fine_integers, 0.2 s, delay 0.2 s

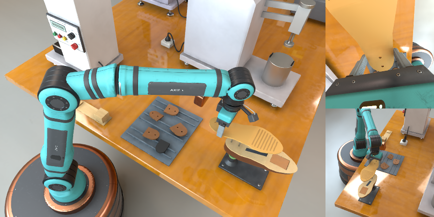R 754 193 221, -1 0 -100, -34 -94 0, 74. Base. Camera 662 -421 1001, -15 63 -76, 97 25 1
75391,19315,22139,-30938,5394,85,7395,0,0,0

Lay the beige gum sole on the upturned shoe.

83228,18015,19285,-30938,5423,-71,6402,10,-2,-1
